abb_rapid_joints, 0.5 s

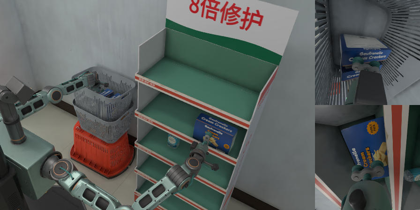R joints 106 98 108 80 36 -20 -9, 502 -725 986, 100 6 0, 0 0 -100, 40. L joints 96 -6 22 19 38 -50 60, 807 185 626, 33 1 -94, 94 1 33, 40. Torso joints 354. Camera -457 -984 1991, 66 37 -65, 52 -85 5
T_ROB_R: MoveAbsJ [105.9,98.3,108.0,79.7,35.7,-19.8,-8.6], vmax, fine, tool0;
T_ROB_R: g_MoveTo 40.0;
T_ROB_L: MoveAbsJ [95.7,-6.0,21.5,18.6,37.7,-50.2,60.3], vmax, fine, tool0;
T_ROB_L: g_MoveTo 40.0;
Set_torso [353.6];

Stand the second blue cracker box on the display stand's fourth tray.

T_ROB_R: MoveAbsJ [104.6,103.2,110.1,99.8,33.6,-19.9,2.2], vmax, fine, tool0;
T_ROB_L: MoveAbsJ [94.8,-6.8,16.2,19.3,36.7,-59.3,62.9], vmax, fine, tool0;
T_ROB_L: g_MoveTo 0.0;
Set_torso [351.9];
